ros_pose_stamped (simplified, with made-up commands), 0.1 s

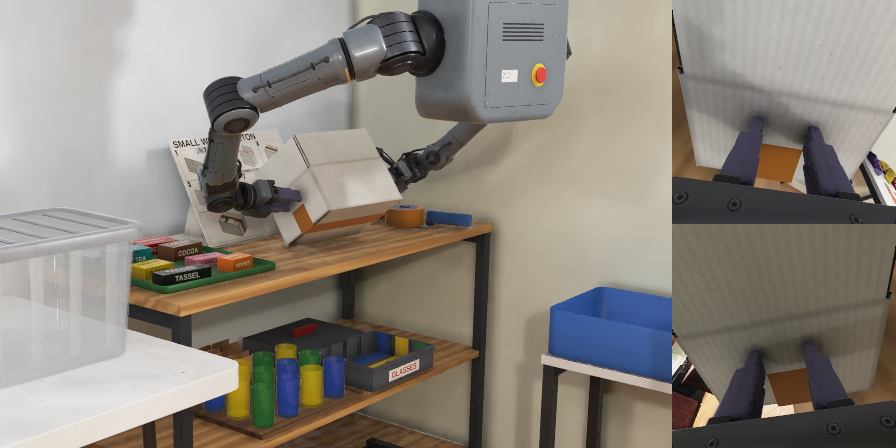R 514 -168 137, -19 97 -16, 79 5 -61, 40. L 493 127 137, -4 -98 -17, -80 -7 60, 40. Base. Camera -1418 1714 551, 73 -66 -19, -67 -74 1
right_pose: {position: {x: 0.5139, y: -0.1682, z: 0.1371}, orientation: {x: -0.650, y: -0.400, z: -0.227, w: 0.605}}
right_gripper: {position: 0.0399}
left_pose: {position: {x: 0.4928, y: 0.1272, z: 0.1367}, orientation: {x: 0.679, y: -0.351, z: 0.272, w: 0.584}}
left_gripper: {position: 0.0403}
base: {forward: 0.0000, left: 0.0000, turn_left: 0.000}

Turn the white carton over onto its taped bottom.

right_pose: {position: {x: 0.5144, y: -0.1630, z: 0.1209}, orientation: {x: -0.599, y: -0.506, z: -0.300, w: 0.543}}
right_gripper: {position: 0.0400}
left_pose: {position: {x: 0.4838, y: 0.1210, z: 0.1204}, orientation: {x: 0.648, y: -0.437, z: 0.362, w: 0.508}}
left_gripper: {position: 0.0404}
base: {forward: -0.0001, left: -0.0001, turn_left: 0.000}
